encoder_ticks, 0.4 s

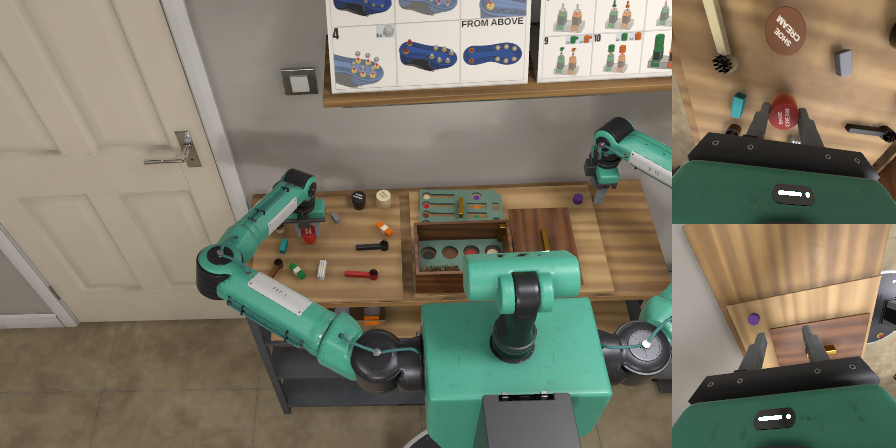R joints 101 51 -104 92 -83 85 -50, 634 -330 156, 0 0 -100, -100 2 0, 53. L joints 100 60 -116 90 95 -73 27, 611 442 63, 0 0 -100, -1 -100 0, 41. Torso joints 588. Base. Camera -534 214 1637, 59 8 -80, 1 -100 -9
3202,2630,869,3091,1104,3016,1484,53,3189,2735,733,3071,3131,1215,2357,41,588,0,0,2048

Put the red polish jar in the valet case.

3202,2630,869,3091,1104,3016,1484,53,3236,2711,736,3131,3145,1179,2435,31,588,0,0,2048
